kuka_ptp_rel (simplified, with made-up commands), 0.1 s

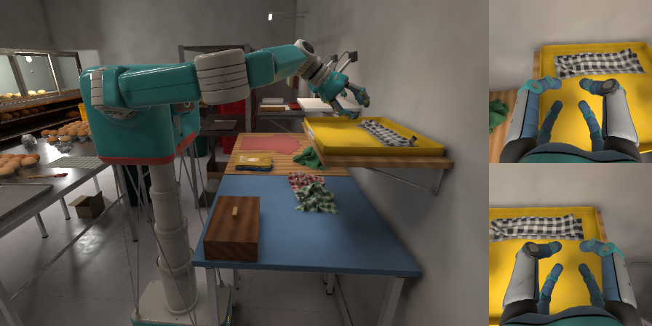R joints 89 43 -69 85 -130 72 21, 670 -149 442, 78 -1 -62, -44 -71 -55, 41, tips 0 -27 123, 27 0 123, 0 27 124, -26 0 123. L joints 85 31 -57 78 -135 72 14, 674 72 439, 77 -12 -62, 37 -71 60, 41, tips 0 27 123, 26 0 123, 0 -27 123, -27 0 123. Torso joints 568. Base. Camera 427 -879 567, -10 92 -38, 100 10 -2

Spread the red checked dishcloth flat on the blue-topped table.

R: PTP_REL {A1 -0.24, A2 0.64, A3 0.52, A4 2.72, A5 0.80, A6 1.22, A7 1.34}
R: GRIP(49.6)
L: PTP_REL {A1 -0.96, A2 1.90, A3 0.64, A4 3.71, A5 1.02, A6 1.57, A7 1.17}
L: GRIP(50.5)
